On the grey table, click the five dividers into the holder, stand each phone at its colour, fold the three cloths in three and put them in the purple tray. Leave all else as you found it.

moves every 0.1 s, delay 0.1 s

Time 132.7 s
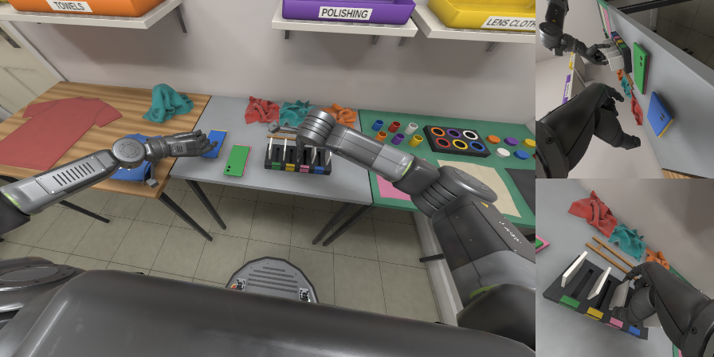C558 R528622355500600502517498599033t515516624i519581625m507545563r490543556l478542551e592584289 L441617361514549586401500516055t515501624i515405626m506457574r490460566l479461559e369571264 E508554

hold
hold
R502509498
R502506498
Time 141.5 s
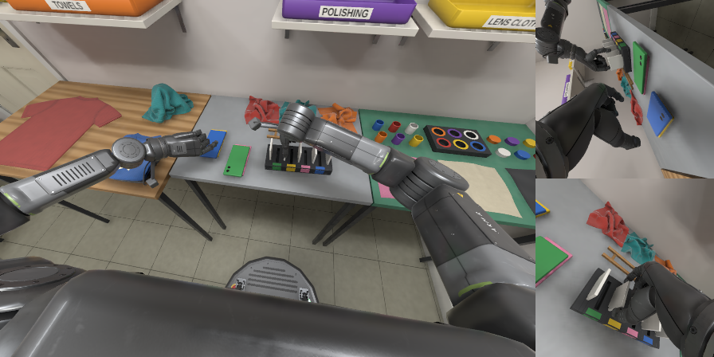C558 R515621357500600499512501599036t515512624i515584626m507543574r490540566l478539559e581583294 L441617360514549586401500516055t515501624i515405626m506457574r490460566l479461559e369571263 E508554

Rt501522497i501480497m500500498r500501498l501500499
Rt503539490i504466491m500500497r500500497l501500497
Rt504544486i505459487m500500497r500500497
Rt504546485i505457486m500500497r500500497l501500497
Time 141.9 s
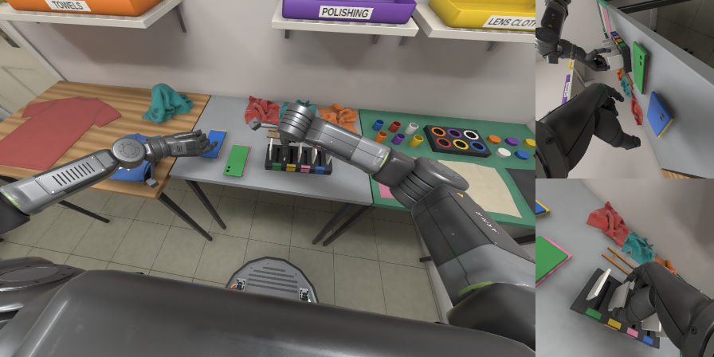C558 R515621357500600499512501599033t515514624i515581625m507543572r490540564l479539558e581583294 L441617360514549586401500516055t515501624i515405626m506457574r490460566l479461559e369571263 E508554

Ri504457485m500500497r500500497l501501498
Rm500500497r500500497l501501498
R500498500501499500500t505545484m500500497r500500497l500500498
hold
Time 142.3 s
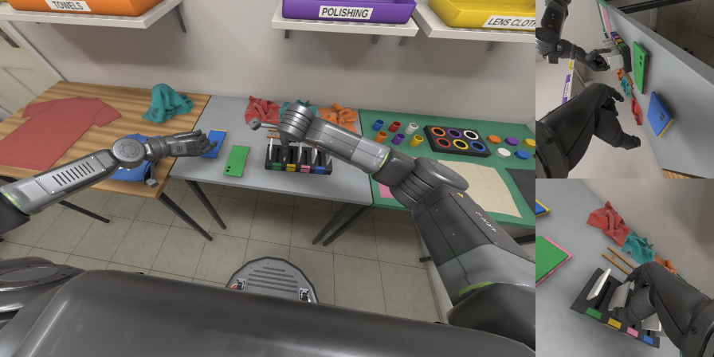C558 R515621357500600499512501599033t515514625i513580625m507543568r490540561l479540555e581583294 L441617360514549586401500516055t515501624i515405626m506457574r490460566l479461559e369571263 E508554

Rm500500497r500501497l500500498
hold
hold
R501500500m500501498r500501499l500501499
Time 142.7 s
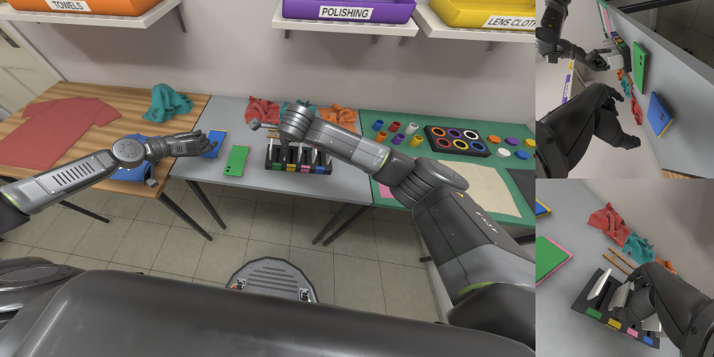C558 R515621357500600500511500599032t515515625i513580625m507543565r490541557l479540552e581583294 L441617360514549586401500516055t515501624i515405626m506457574r490460566l479461559e369571263 E508554

R502502500
R502503500
R501505500t503545485m500501499r499501499l500501499
R501506500
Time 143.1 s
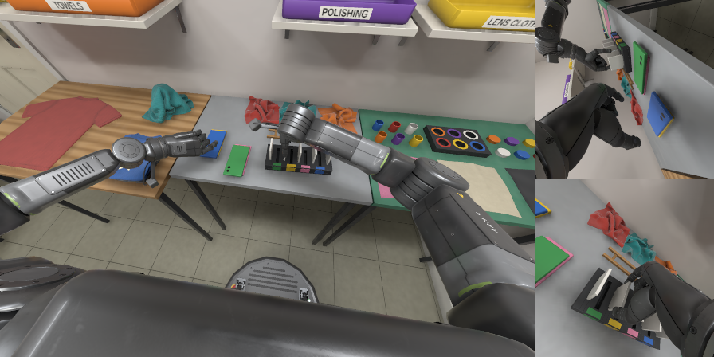C558 R515621357500600500511500599033t515514625i513580625m507544563r490541557l478541551e582583294 L441617361514549586401500516055t515501624i515405626m506457574r490460566l479461559e369571263 E508554

R502508500
R502510500
R502511500
R502512500
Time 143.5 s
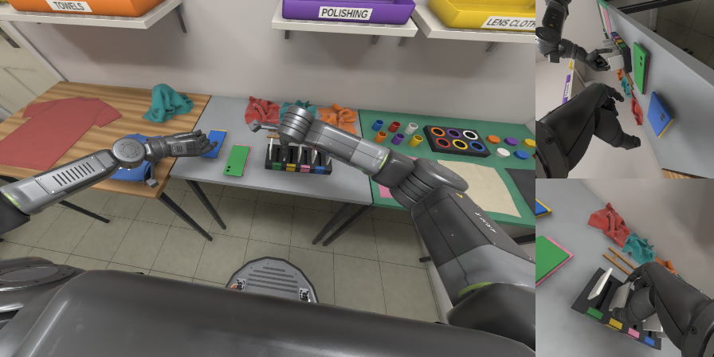C558 R515622358500600501511499599034t515514625i513580625m507545562r490542556l478542551e581584294 L441617361514549586401500516055t515501624i515405626m506457574r490460566l479461559e369571264 E508554

R502513499
hold
hold
hold
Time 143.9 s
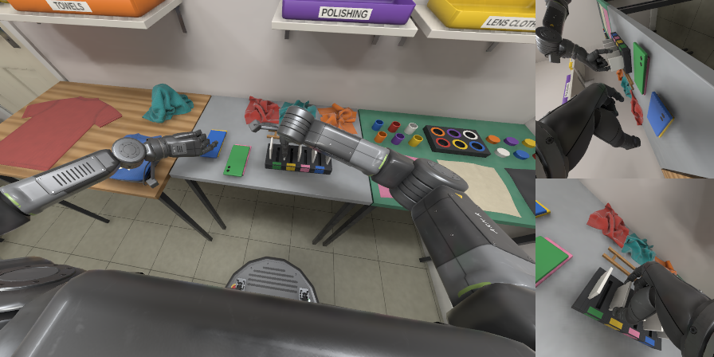C558 R515622358500600501512499599033t515515624i513580625m507545562r490542556l478542551e582584294 L441617361514549586401500516055t515501624i515405626m506457574r490460566l479461559e369571264 E508554

hold
hold
hold
R501509498
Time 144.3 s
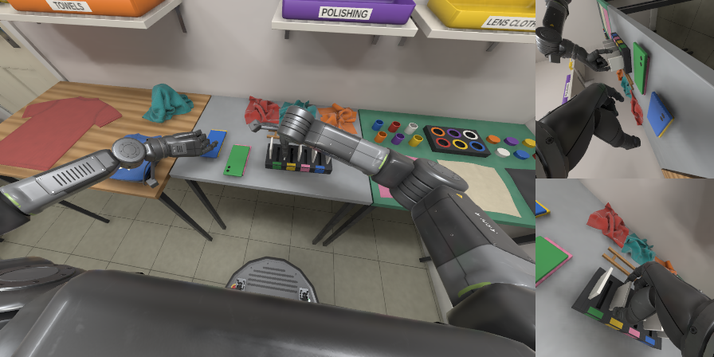C558 R515622358500600501512499599033t514515624i513581625m507545562r490542556l478542551e582584294 L441617361514549586401500516055t515501624i515405626m506457574r490460566l479461559e369571264 E508554

R501506498e498505498
R501503498
R501501498
R501500498
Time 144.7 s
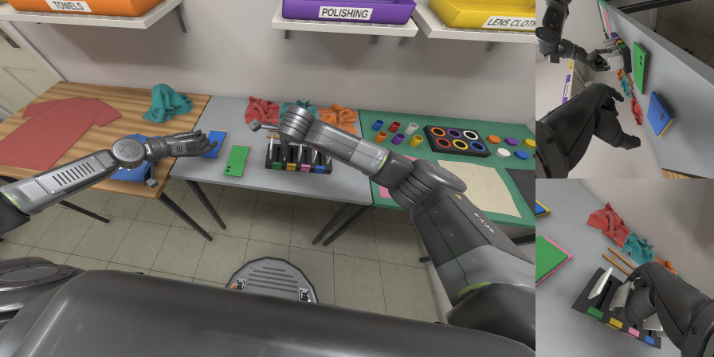C558 R515622357500600501512499599033t514515624i513581625m507545562r490542556l478542551e581584294 L441617361514549586401500516055t515501624i515405626m506457574r490460566l479461559e369571263 E508554

R501499498
R501499498
hold
hold
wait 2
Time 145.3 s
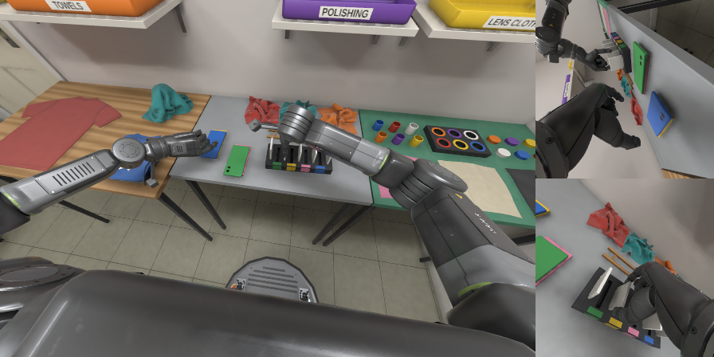C558 R515622357501600501512499599033t515515624i513581625m507545562r490542556l478542551e581584293 L441617360514549586401500516055t515501624i515405626m506457574r490460566l479461559e369571263 E508554

R501499497
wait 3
Rt503536489i506462490r500501500
Rt502527493i505470494r500501499
R500498498t501519497i504479498
R500497498t500514498i503484499
R500496498t500511498i502487499
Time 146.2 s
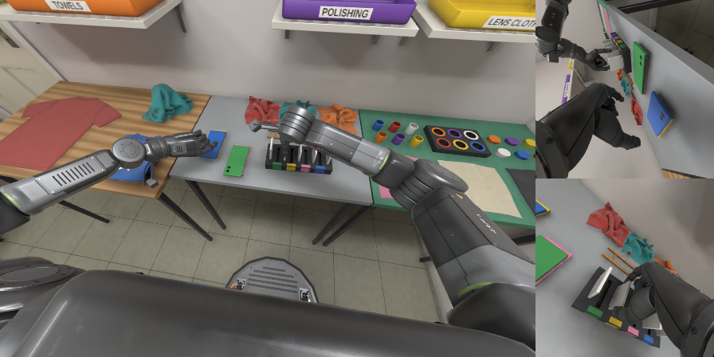C558 R515621356501600500512499599034t515515625i514583625m507545562r490543555l478542551e582584293 L441617360514549586401500516055t515501624i515405626m506457574r490460566l479461559e369571263 E508554

Rt499509499i501488500
R500496499t500507499i501490500
Rt500506500i501491500m500500501r500500501l500500501
Rt500506499i501492499m500499502r500500502l501500502
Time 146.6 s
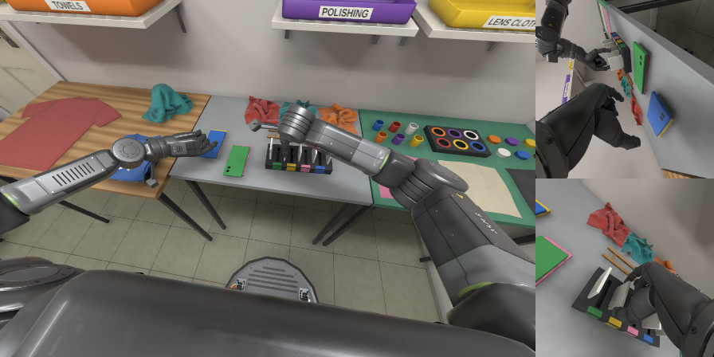C558 R515621356501600500512500599035t515514625i514583626m507545562r490543555l478542551e581584293 L441617360514549586401500516055t515501624i515405626m506457574r490460566l479461559e369571263 E508554

Rt500505499i501493499m500499503r500499503l501499502
Rm500499503l501499502
Ri501494500r500499502
Rt500505500m500500502l500499502
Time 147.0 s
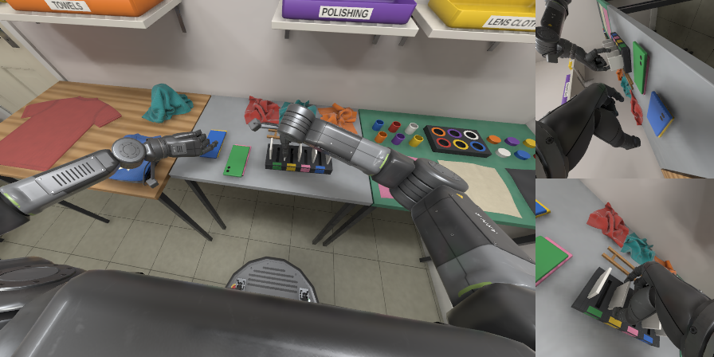C558 R515621356501600500512500599035t515514624i515583625m507544566r490542559l479541553e581584293 L441617360514549586401500516055t515501624i515405626m506457574r490460566l479461559e369571263 E508554

Rm500500502r500500502
Rt500503500i500496500m500500501r500500501
R500499499t500501500i500499500m500500499r500500499l500501499
R500500499t500499500i500501500
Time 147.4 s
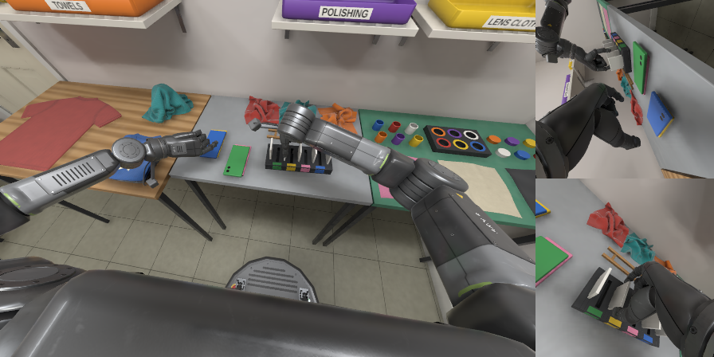C558 R515621356500600500512500599035t515514625i514584625m507544567r490541560l478540555e581583293 L441617360514549586401500516055t515501624i515405626m506457574r490460566l479461559e369571263 E508554

Rt500498500i500501500
R501500498t500498500i500502500
Rt500497500i500503500
Rt500492500i500507500m500500502r500500502l501500501
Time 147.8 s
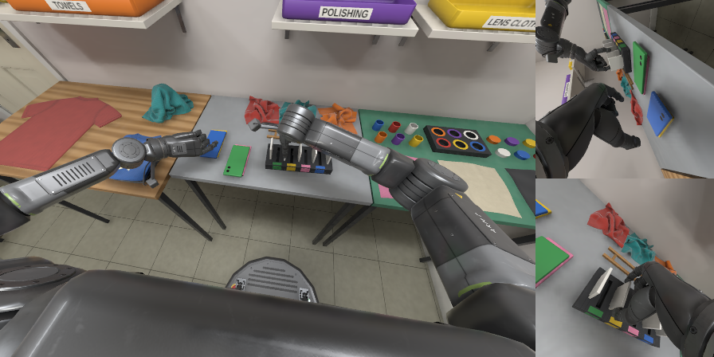C558 R515621356500600500511500599039t515511625i514586625m507544566r490541559l478541553e581584294 L441617360514549586401500516055t515501624i515405626m506457574r490460566l479461559e369571263 E508554

Rt500491500m500499505r500499504l501498503
Ri501503500m500500506r500499505
Rm500500505r500499505l500500502
Rr500500502l500500502
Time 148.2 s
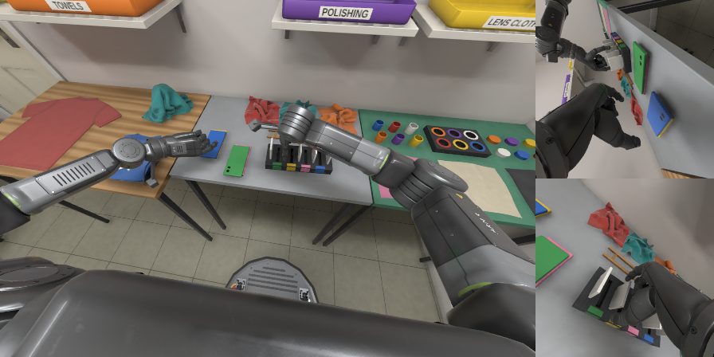C558 R515621356500600500511500599050t515503625i515592625m507543571r490540563l479539556e581584293 L441617360514549586401500516055t515501624i515405626m506457574r490460566l479461559e369571263 E508554

R500499500m500500502r500500502
R497499500l501499502
R493499500l500500502
R490499501l500500502
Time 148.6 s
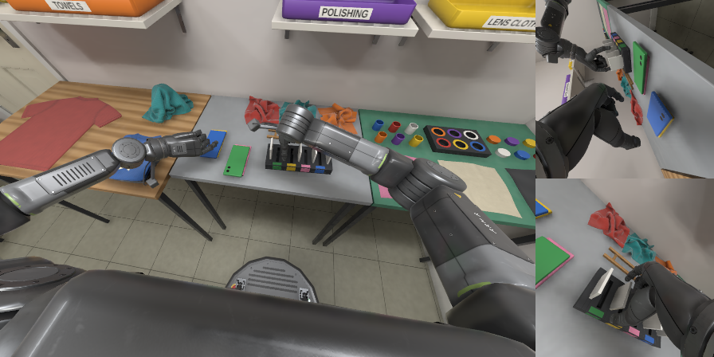C558 R514621357500600500511500599050t515503625i515591625m507544574r490540566l479539558e581584294 L441617360514549586401500516055t515501624i515405626m506457574r490460566l479461559e369571263 E508554

R488498501l500500501e490493507
R486498502e490487509
R485498502e489485509
R486498502e488487507
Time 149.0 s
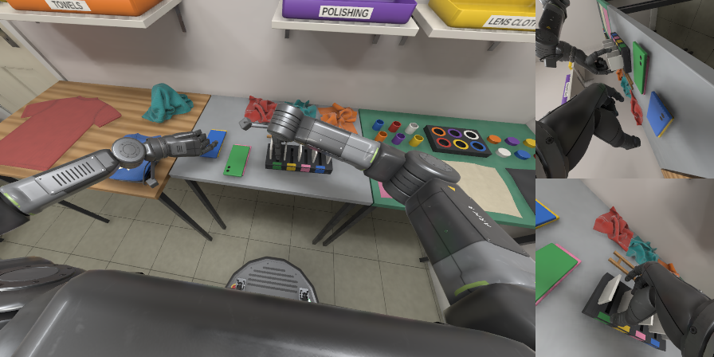C558 R508621358501600500511500599050t515503625i515591625m507544574r490540566l478539560e577581296 L441617360514549586401500516055t515501624i515405626m506457574r490460566l479461559e369571263 E508554

R488498501e489491506
R490498501
R493499500
hold
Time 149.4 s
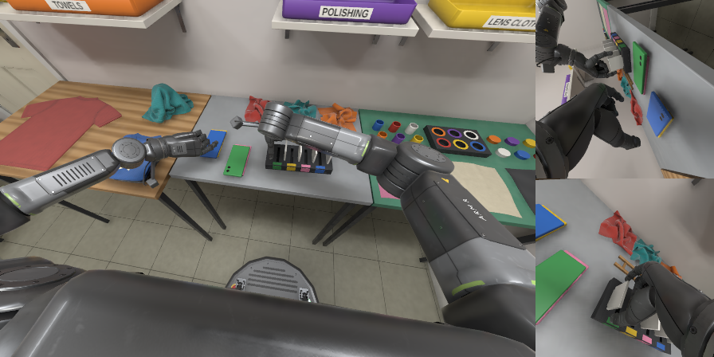C558 R503621359500600500511500599050t515503625i515591625m507544574r490540566l478539560e572577299 L441617360514549586401500516055t515501624i515405626m506457574r490460566l479461559e369571263 E508554

hold
R501499499
hold
Rt500503500i500496500
Rt500504500i500495500
Ri500495500
Rt500503500i500495500
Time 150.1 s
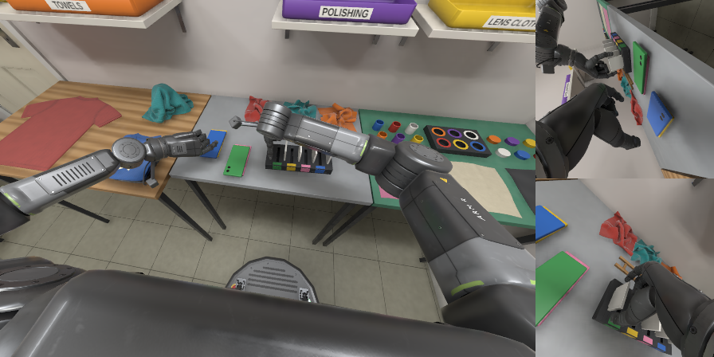C558 R502621359500600500512500599046t515505625i515588625m507544574r490540566l478539560e572577299 L441617360514549586401500516055t515501624i515405626m506457574r490460566l479461559e369571263 E508554

Rt500503500i500495500
Rt500503500i500495500
Rt500503500i500495500
Rt500503500i500495500
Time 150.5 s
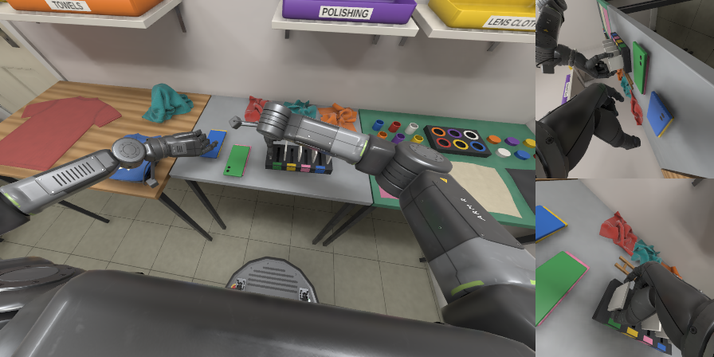C558 R502621359500600500511500599040t515508625i515582625m507544574r490540566l478539560e572577299 L441617360514549586401500516055t515501624i515405626m506457574r490460566l479461559e369571263 E508554

Rt500503500i500495500
Rt501510499i501489499
Rt502527496i503474494m500500497r500500497l501500498
Rt503542489i505460486
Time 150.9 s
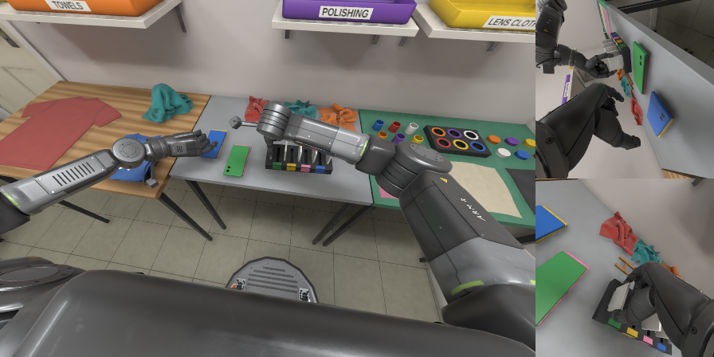C558 R502621359500600500512500599036t515510624i515579625m507544574r490540566l478539560e572577299 L441617360514549586401500516055t515501624i515405626m506457574r490460566l479461559e369571263 E508554

Rt503543488i505459485m500500497r500500497l501500497
Rt504545487i504457484m500500497r500500497l501500497
Rm500500497r500500497
Ri504456483m500500497r500500497l500500498
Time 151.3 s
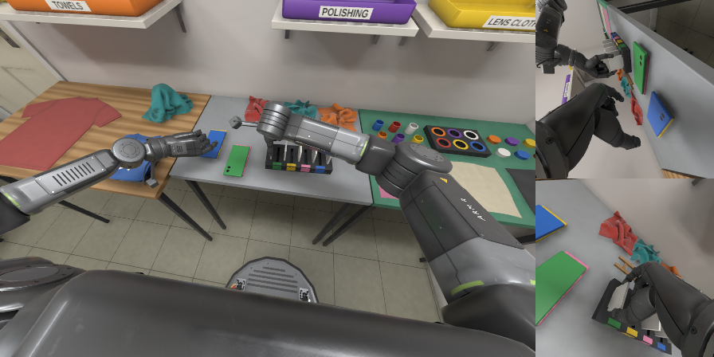C558 R503621359501600500512500599034t515512624i517578625m507544570r490540562l479539556e572577299 L441617360514549586401500516055t515501624i515405626m506457574r490460566l479461559e369571263 E508554

Rm500500497r500500497l500500498
hold
Rm500500497r500501498l500501498
hold
hold
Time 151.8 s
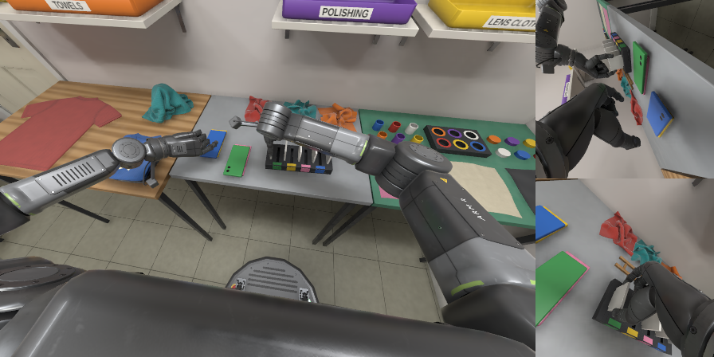C558 R502621359500600500512500599034t515512625i516578625m507544566r491540558l479539553e572577299 L441617360514549586401500516055t515501624i515405626m506457574r490460566l479461559e369571263 E508554

Rt505544486m500501498r499501499l500501499
hold
hold
R501498500r500501499l500501499
hold
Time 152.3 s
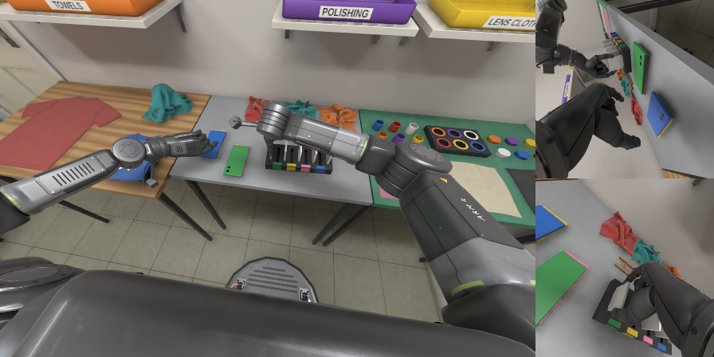C558 R502621359500600500511500599034t515513624i516578625m507545563r490541557l478541552e572577299 L441617360514549586401500516055t515501624i515405626m506457574r490460566l479461559e369571263 E508554

hold
R501500499
R501502499
R501503499
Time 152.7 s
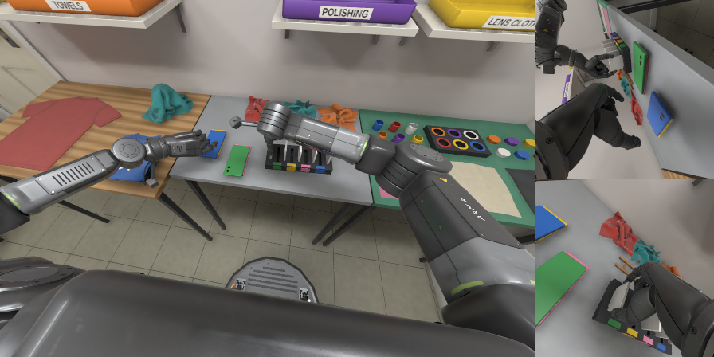C558 R503621359500600500511500599034t515512624i516578625m507545563r490542556l478542551e572577299 L441617360514549586401500516055t515501624i515405626m506457574r490460566l479461559e369571263 E508554

R501504499
R501506499
R501508499
R501509499
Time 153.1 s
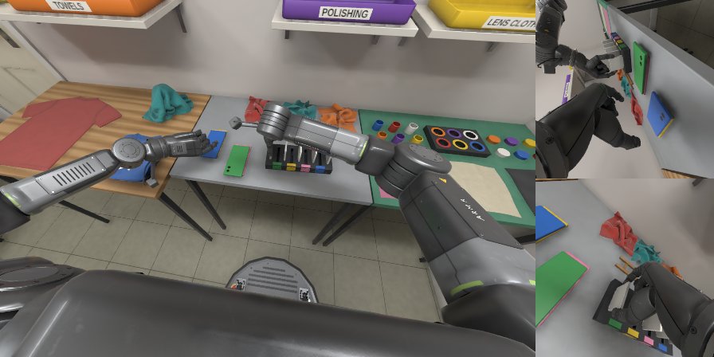C558 R502622359500600500511500599034t515512624i516578625m507545563r490542556l478542551e572577300 L441617361514549586401500516055t515501624i515405626m506457574r490460566l479461559e369571264 E508554

R502511499
R502512499
R501512499e500500500
R501512499
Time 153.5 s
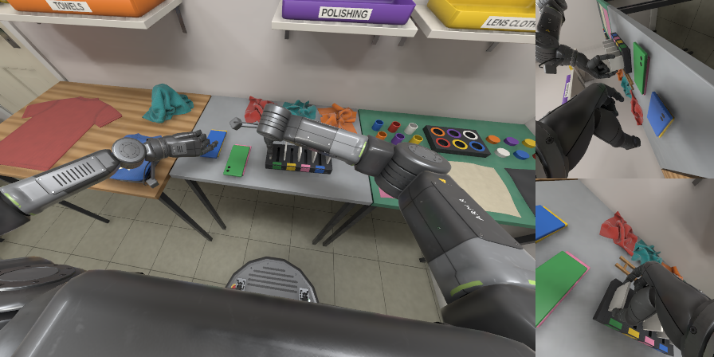C558 R502622360500600501511499599034t515512624i515578625m507545563r490542556l478542551e571577300 L441617361514549586401500516055t515501624i515405626m506457574r490460566l479461559e369571264 E508554

hold
hold
R502508499
R502505499499500500500
R501502499
